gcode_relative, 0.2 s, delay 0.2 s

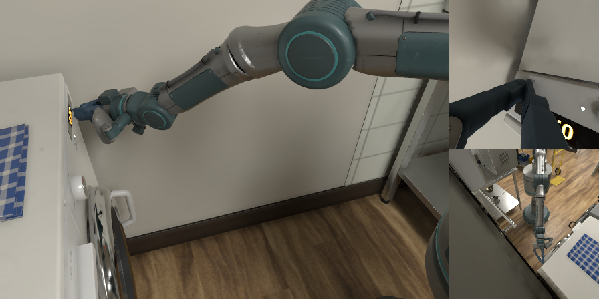R 709 -654 760, 72 -60 -35, 64 77 0, 0. Camera 592 154 1332, -21 -70 -68, -96 29 0

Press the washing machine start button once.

G91 G1 X1.6 Y0.8 Z0.0 A0.0 B0.0 C0.0 S0.2
